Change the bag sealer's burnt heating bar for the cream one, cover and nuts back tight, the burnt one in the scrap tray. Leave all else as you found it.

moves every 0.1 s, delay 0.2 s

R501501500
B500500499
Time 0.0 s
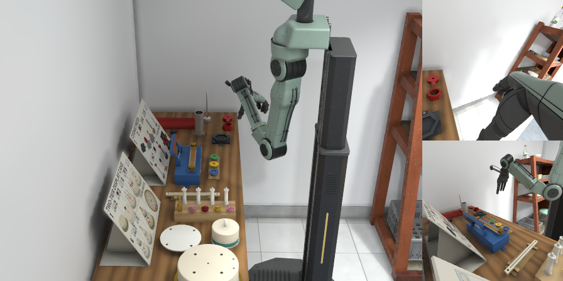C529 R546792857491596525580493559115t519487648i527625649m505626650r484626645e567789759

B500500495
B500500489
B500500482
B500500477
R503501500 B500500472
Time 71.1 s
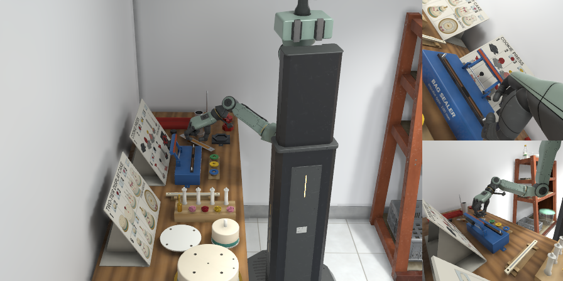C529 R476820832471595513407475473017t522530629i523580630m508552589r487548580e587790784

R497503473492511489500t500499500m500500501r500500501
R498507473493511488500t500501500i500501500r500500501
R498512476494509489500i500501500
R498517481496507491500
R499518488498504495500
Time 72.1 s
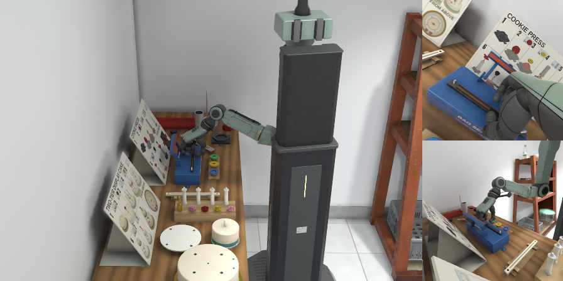C529 R474831811500600500400500502015t522532628i523580630m508552590r486548580e586790783

R501507500
R501507501
R502506500
R502505500
R501503500
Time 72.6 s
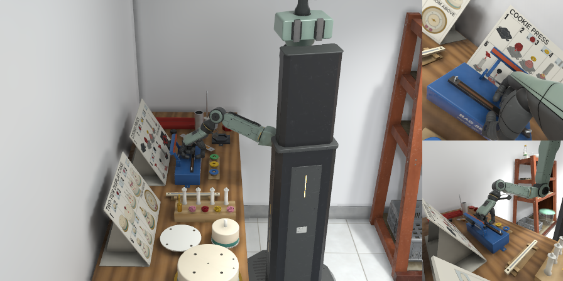C529 R474834811500600500400500502015t522532628i523580630m508552590r486548580e586790783

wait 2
Rt500503501i500497501
Rt500506501i500494501
Rt500510500i501491501
Rt500501499i500499500m500500499r500500499
Rt501504497i501496498m500500497r500500497
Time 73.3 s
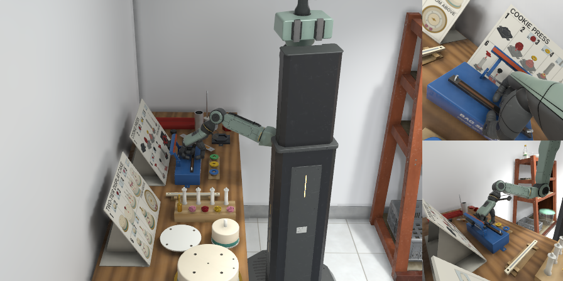C529 R474835811500600500400500502011t522535629i523577630m508552590r486548580e586790783

Rt501507496i501493496m500499496r500500496
R501499500t501509496i501491496m500500496r500500496
R501494500t501508497m500500496r500500496
R501490501t501509497i502491497m500500496r500500497
R502489501i502491496m500500496r500500497
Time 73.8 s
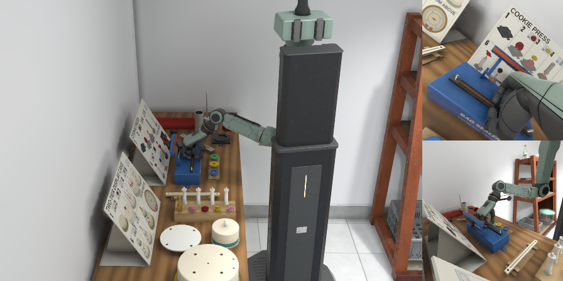C529 R474835811500600500400500502002t523541627i524572629m508552586r487548576e586790783

R502488500t501509496i502490496m500500496r500501497
R501487500t500510495i501490495m500500496r500501497
R501488500
R501490501t501510496m500501497r500501497
R502493500
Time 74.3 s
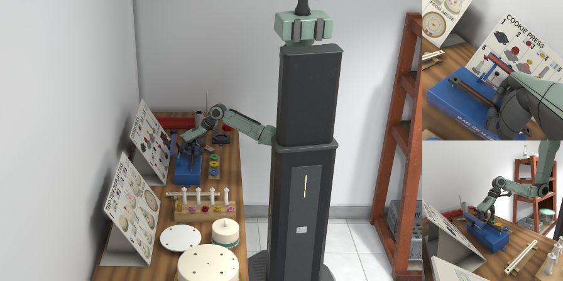C529 R474829811500600500400500502001t523541628i524571630m508552580r486549571e586790783

hold
R501500500i502489495m500501499r500502499
hold
hold
hold
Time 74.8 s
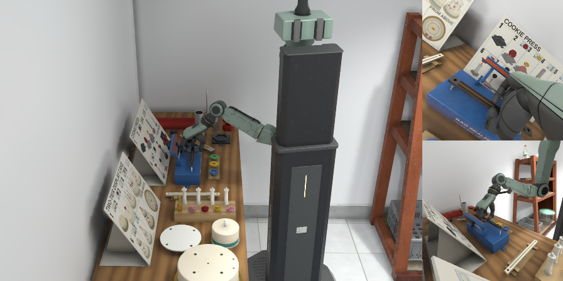C529 R474825811500600500400500502002t522541628i524571630m508553577r486551568e585790784

hold
R502501501
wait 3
R502497504500502501500
R502493510500504503500
R504489521500508506500
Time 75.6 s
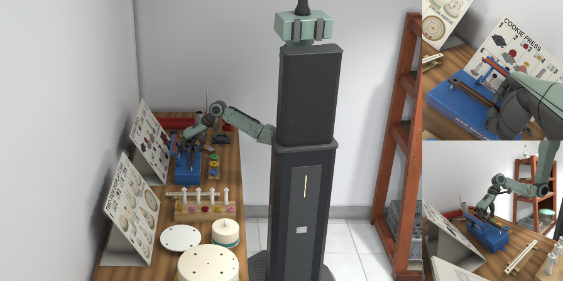C529 R474825811500600500400500502002t522541628i524571631m508554576r486552568e585790784

R507488532500512510500
R510488538501514513500
R511489540502515514500
R510490539502515514500
R509492537503515513500
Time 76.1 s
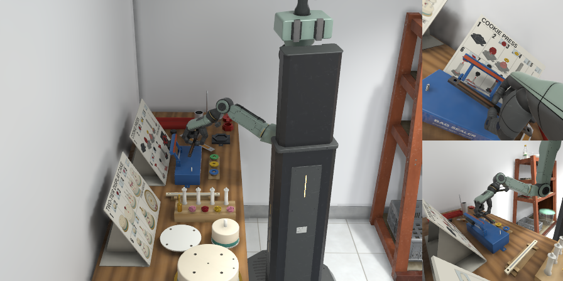C529 R475820825486599502403486519002t522541628i524571631m508554576r486552568e590790782

R508493538504516512500
R507493541505517512500
R505492545505518511500
R503492549504520510500
R498492550503521507500
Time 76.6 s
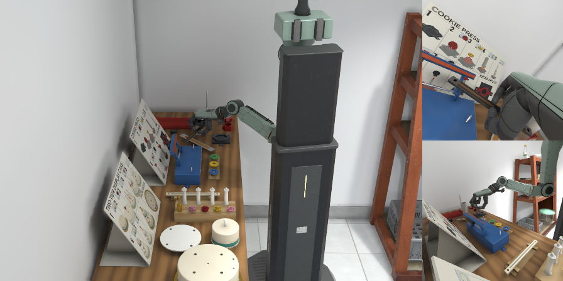C529 R478814847464592514419461544002t522541628i524571631m508554576r486552568e595790777

R494491551502520504500
R490491549500519501500
R488491547497518499500
R487491543495516497500
R486492539494515496500
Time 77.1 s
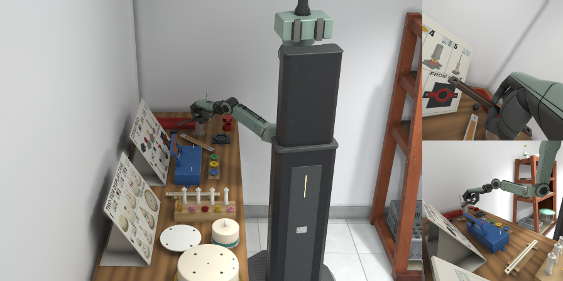C529 R476809875463588531445452569002t522541628i524571631m508554576r486552568e586790785

R486493536493513497500
R485494533493512497500
R485495531492511497500
R485495530492510497500
R486495529492510497500
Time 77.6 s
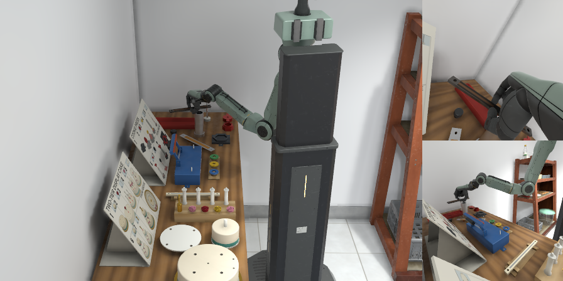C529 R469806896476593528463465586002t522541628i524571631m508554576r486552568e565785803

R486495528491510498500
R487496527491509499500
R487496526492508499500
R488497526493508499500
R489497525493508499500
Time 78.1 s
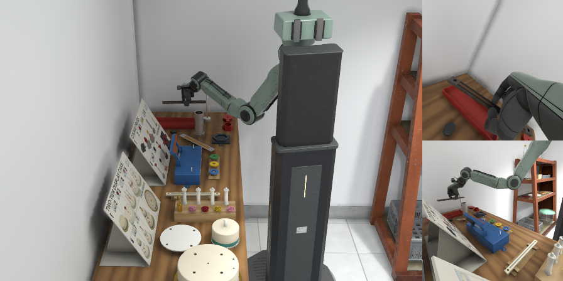C529 R460804912484598515479482596002t522541628i524571631m508554576r486552568e547772820

R490498523493508500500
R491498521495508500500
R493499518496507500500
R495500515497506501500
R498502511498505501500
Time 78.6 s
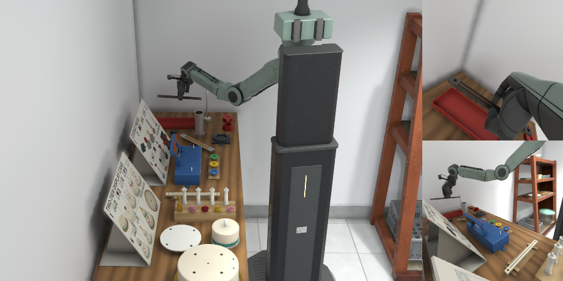C529 R453803925487599504494496600002t522541628i524571631m508554576r486552568e534754835

R500503507499503501500
R502502503
R503500500500501500500
R504499498
hold
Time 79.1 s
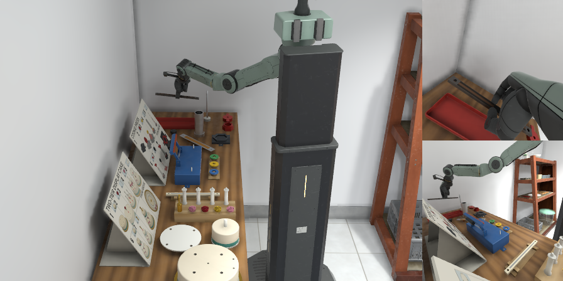C529 R450804931486599500502500600002t522541628i524571631m508554576r486552568e529743841

hold
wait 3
R503498498
hold
hold
hold
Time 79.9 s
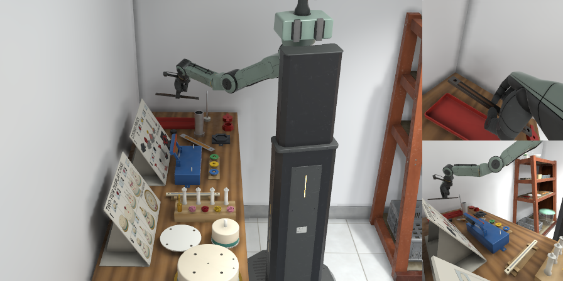C529 R450804931486599500502500600002t522541628i524571631m508554576r486552568e528743841

R504501498
R504506498e489492502
R504513498e489500502
R503519498e489504502
R503523498e488504502
R503524498e488503502
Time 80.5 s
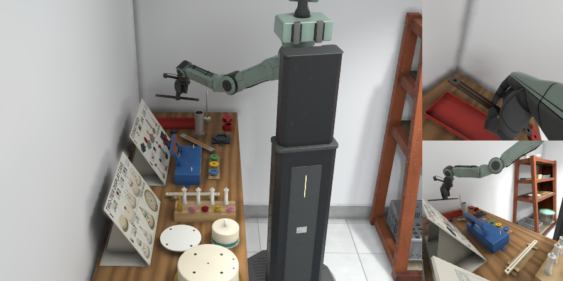C529 R450808931486599500502500600002t522541628i524571631m508554576r486552568e528746841

R503521498e489504502
R504520498e489505502
R504519498e489505502
R504519498e489505502
R504519498e489505502
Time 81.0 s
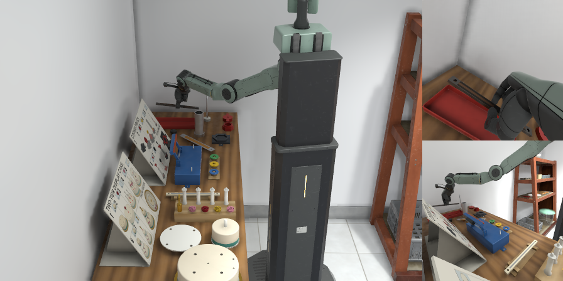C529 R450821931486599500502500600002t522541628i524571631m508554576r486552568e528757841

R504519498e489505502
R503518498e489505502
R503518498e490506502
R504515498e490507501
R504509498e491504501
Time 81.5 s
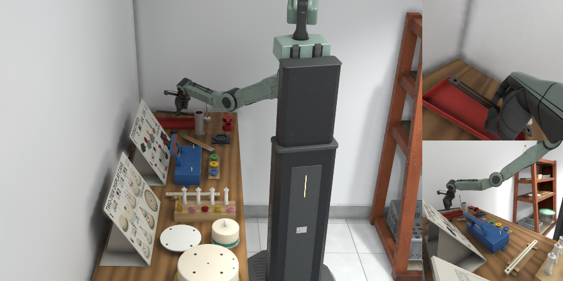C529 R450832931486599500502500600002t522541628i524571631m508554576r486552568e528768841

hold
hold
hold
hold
hold
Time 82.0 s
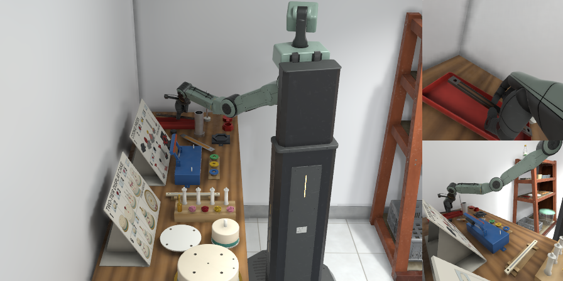C529 R450836931486599501502500600002t522541628i524571631m508554576r486552568e528775841

R503504499500499500500
R503508500
R504511499
R504514498t501507497i502492495
R504512498t500503499i500497498
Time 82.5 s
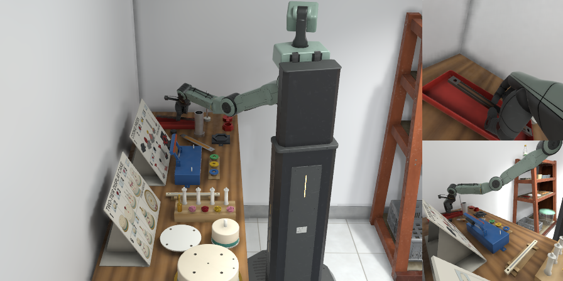C529 R450839931486599500501500600002t522541628i524571631m508554576r486552568e528774842

R504507498t500499500i500501500
R505503497
Rt500499500i500501500
Rt500498500i500502500m500500501r500500501
Rt500496500i499504500
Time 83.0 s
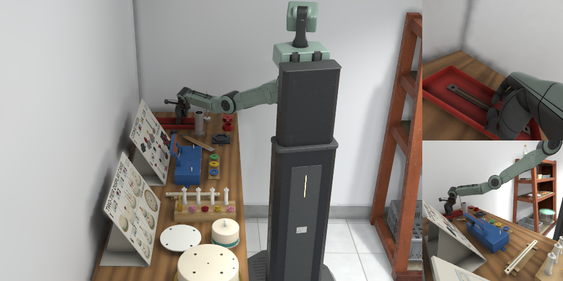C529 R450844932486599500501500600003t522540628i524572631m508554576r486552568e527772843

Rt500493500i499506500m500499505r500498504
Rt500492501m500500507r500499506
Rt500493501m500500507r500499506
R505498497m500500507r500499506
R505494497i500502500m500499506r500498505e490480502
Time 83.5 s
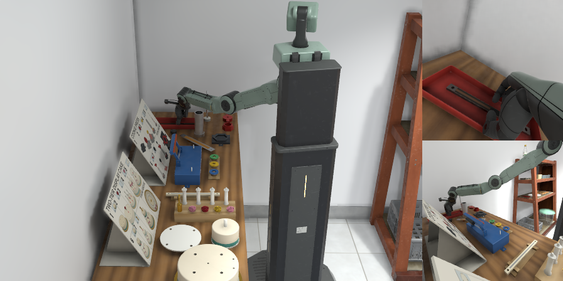C529 R450844932486599500501500600013t522533629i523577630m508553582r486551573e527772843

R505488496t500501500i500501500r500498504e490473502
R505479496t500503499i500497499e491467501
R505474496t500501500i500499500e491466501
R505472497t500501500r500500501e492468501
R505476497t500505499i500496499m500500499r500500499e491468501
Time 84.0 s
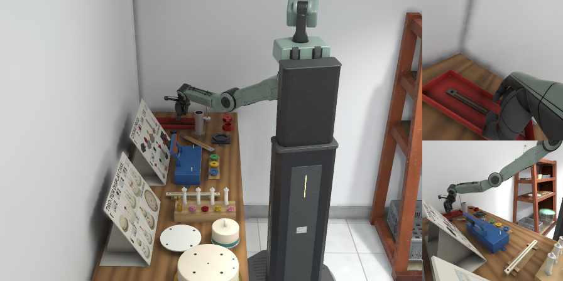C529 R450838932486599500501500600013t522533629i523578630m508552589r487548579e527767842

R505478498t501509497i502492497m500500496r500500496e490465502
R505479497t500501500i500501500m500500501r500500501e489463503
R505478497r500500502e489462502
R505478497e489462502
R505477497e489462502
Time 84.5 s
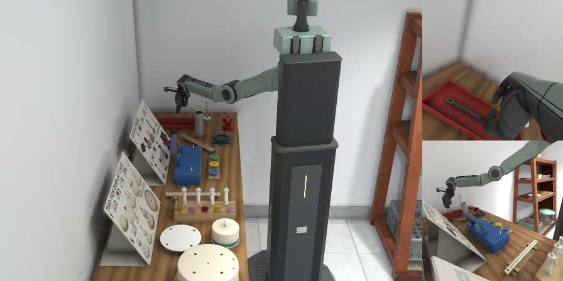C529 R450825932486599500501500600007t523538627i524575629m508552588r487548578e528757842

R504477497e489462502
R504478497e488462503
R504482497e488459504
R505489498e487463504
R505495497
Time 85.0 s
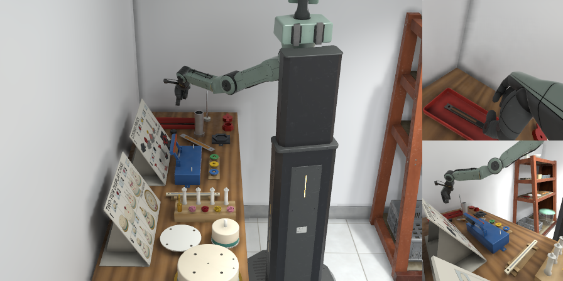C529 R450813931486599500501500600011t522535628i523578630m508552590r487548580e528745842

hold
hold
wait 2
Rt500499501i500501502
Rt501494508i499508510m499501505
Rt500480518i500525519m498511534
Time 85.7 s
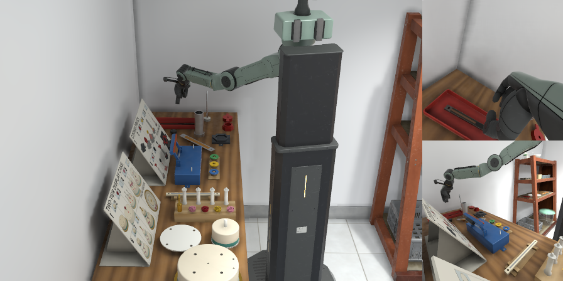C529 R450812932486599500501500600011t522535628i523578630m508552590r487548580e527741842

Rt500464519i505538517m499543555
Rt500461510i507534507m501569549
Rt499476502i506516500m502561524
Rt497489498i504507498m502527504
Rt497495498m501511499
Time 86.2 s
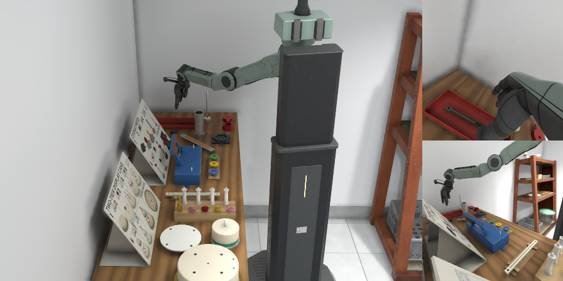C529 R450812932486599500501500600086t522500650i527618651m506592646r487548580e527741842

Rt498497499
hold
hold
hold
R505497495500499501500t500507501i500498500m500496500
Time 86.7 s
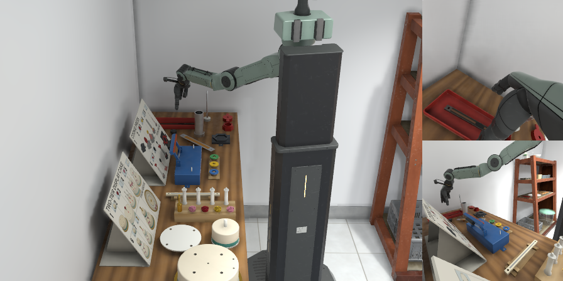C529 R450812932486599500501500600115t519487647i531623650m508626649r487548580e527741842

R506495493500497501500t500510501i500494500m500493500
R506495490501495501500t500511501i500492500m500490501
R506496487502494502500t500510500i500492499m500489500
R506497484503493502500t500510500i500492499m500489500
R507498482503492502500t500511500i500491500m500489500
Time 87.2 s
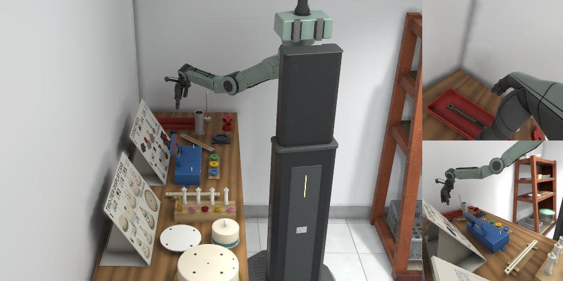C529 R451811929485599500497499600101t520497649i531616651m508619650r487548580e530747840

R507499479503491503500t500511500i500490500m500490500
R508499477504489503500t500511500i500490500m500489500
R510499474505488503500t500510500i500490500m500489500
R511499471505487504500t500509500i500489500m500489500
R511500468506485504500t500509500i500489500m500489500
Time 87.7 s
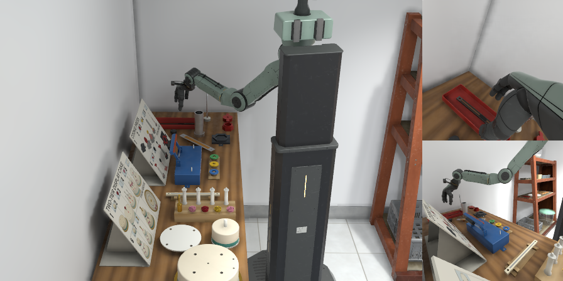C529 R453809919481598504480492598069t520513649i530601650m508602650r487548580e541764829

R512501466507484504500t500509500i500489500m500489500
R513501464508483504500t500509500i500494500m500495500
R514501462509482504500t500503500i500494500m500495500
R514502460509481505500t500503500m500497500
R515502457509480505500t500503499i500497499m500497499r500500499
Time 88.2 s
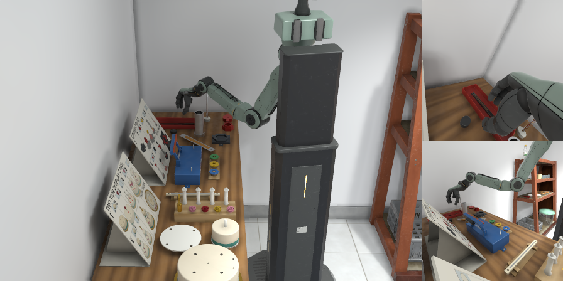C529 R458808901472595511455477586039t519527649i530585650m508585650r487548580e557779813

R516503454510478504500t500501500i500499500m500499500r501500500
R516504451511477503500t500501500r500500501
R515504448512476503500r500500501
R515504447511476502500
R515505447511476501500
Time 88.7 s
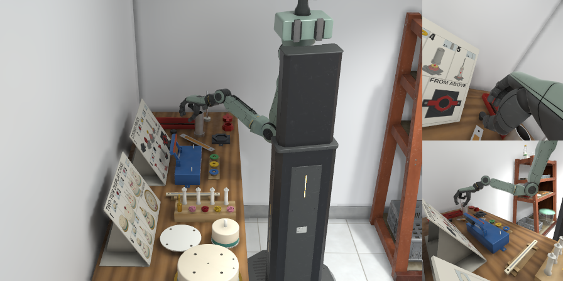C529 R465809877460590517428458556032t519530649i530582650m508582650r487548580e576788795

R514505446510475501500
R512505446509475500500
R511506447508475498500
R510506447507475496500
R510506446507475495500
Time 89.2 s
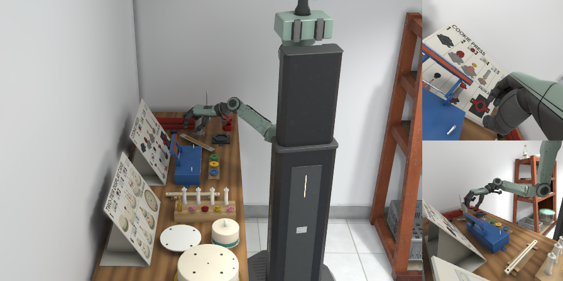C529 R472810847451586516414450508032t520531649i530581650m508582650r487548580e591790781

R509507446506475495500
R507507446505475494500
R506508446505474492500
R505508447505474491500
R504508447504474490500
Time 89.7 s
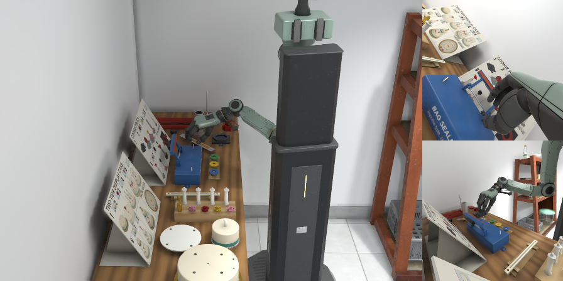C529 R476813817454589507417460462032t520531649i530581650m508582650r487548580e596790777

R503508447504474489500
R502509448504475489500
R502510448503475488500
R502511448503475488500
R501513448504475488500
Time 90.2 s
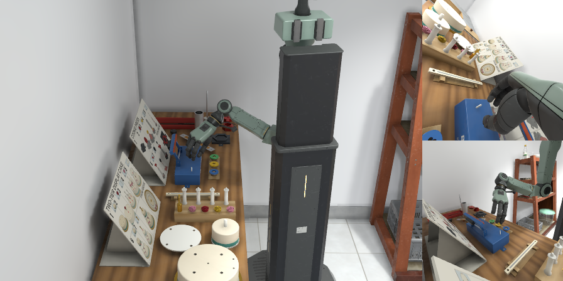C529 R478817787470595498440480423032t519531649i530581650m508582650r487548580e590790782

R502516448504475489500
R502518449504475489500
R502522456503479491500
R502523465502484494500
R502520479501490497500
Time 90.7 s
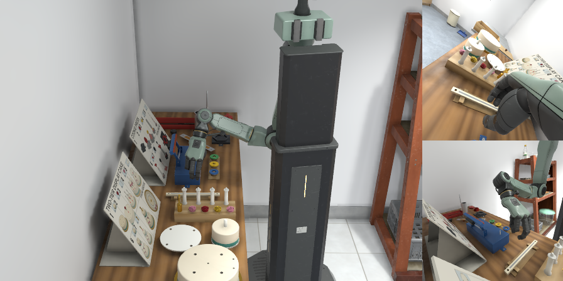C529 R480825759493600498479497402032t519531649i530581650m508582650r487548580e572789783

R502515491500495499500
R502508497
hold
hold
R496504500t500501500i500499500
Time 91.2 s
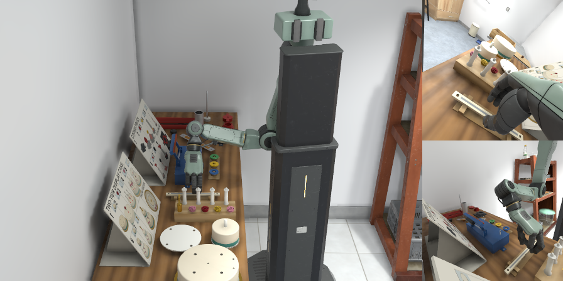C529 R481834749499600500496500400032t520531649i530581650m508582650r487548580e566787781

R491507501500499500500t500505499i500497499m500498499r500500498
R489512501500498499500t500501500i500498500m500499500r500500499
R491516501500498499500t500502500
R496514500t500505499i500498500m500498500r500500499
R500511500t500502500r500500501
